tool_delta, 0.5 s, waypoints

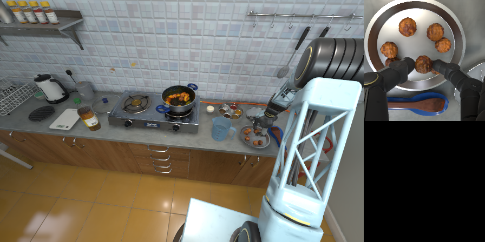R 520 770 613, 0 99 10, 1 -10 99, 29, tips 0 -28 176, 30 114 166, 0 24 178, -30 119 162. Base. Head 16 48. Camera 845, 0 74 67, 100 0 0

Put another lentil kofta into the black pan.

R623565375491509469485t500502499i500506495m500496499r500500500 B500500500
